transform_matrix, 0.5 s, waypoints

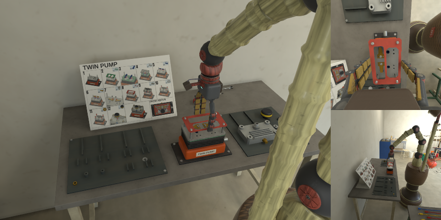R 487 143 963, 2 0 -100, -99 -11 -2, 95. Base. Camera -275 417 1582, 80 -12 -59, -15 -99 0
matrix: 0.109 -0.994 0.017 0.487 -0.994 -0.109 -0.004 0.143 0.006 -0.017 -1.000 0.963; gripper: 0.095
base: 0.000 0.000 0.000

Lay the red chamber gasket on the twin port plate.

matrix: 0.109 -0.994 0.018 0.486 -0.994 -0.109 -0.005 0.144 0.007 -0.017 -1.000 0.950; gripper: 0.090
